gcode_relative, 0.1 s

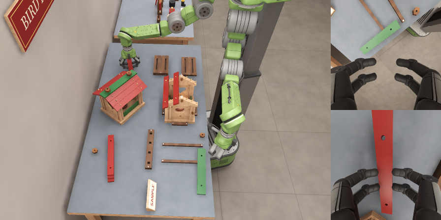R 527 -269 43, -3 0 -100, -100 5 3, 26, tips 18 -22 130, 18 20 130, -18 20 130, -18 -21 130. L 234 558 205, 0 1 -100, -82 -57 -1, 39, tips 18 28 131, 18 -27 131, -18 -27 130, -18 27 130. Base. Camera 629 1081 1254, -16 -60 -78, -97 23 1

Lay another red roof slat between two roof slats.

T1 G91 G1 X-14.2 Y21.3 Z12.3 A0.0 B1.4 C-0.7 S11.2
T2 G91 G1 X-0.4 Y0.1 Z0.0 A0.0 B0.0 C0.0 S38.7
